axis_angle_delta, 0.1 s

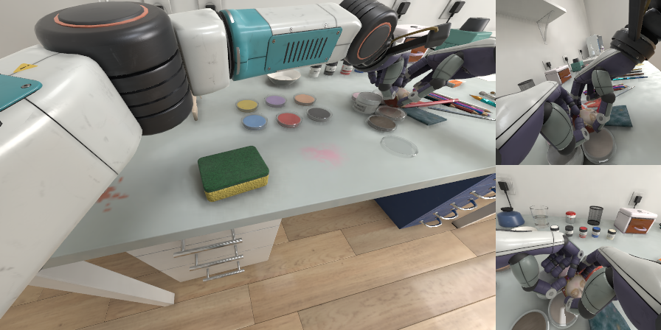R 547 -447 40, 20 49 -85, 92 -39 0, 42, tips 15 16 122, 24 73 123, 6 71 123, -8 29 65, -17 31 56. L 550 -435 45, -14 -52 -84, -61 71 -34, 0, tips 17 -34 103, 19 -55 103, 7 -36 87, -9 -32 78, -18 -33 70. Camera 243 -17 209, 67 -15 -73, -21 -98 0

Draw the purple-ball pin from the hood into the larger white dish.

right position: 0.0 0.1 -0.1; rotation: 0.18 -0.35 0.92 0.1; gripper: 2.7; thumb: 0.1 1.9 -0.4; index: -0.1 -0.9 -0.1; middle: 0.0 -1.0 -0.3; ring: 0.0 0.0 0.0; little: 0.0 0.0 0.0
left position: 0.0 -0.1 -0.1; thumb: 0.0 -0.3 0.0; index: 0.1 0.1 -0.1; middle: 0.0 0.2 -0.4; ring: 0.0 0.1 -0.4; little: 0.1 0.1 -0.4
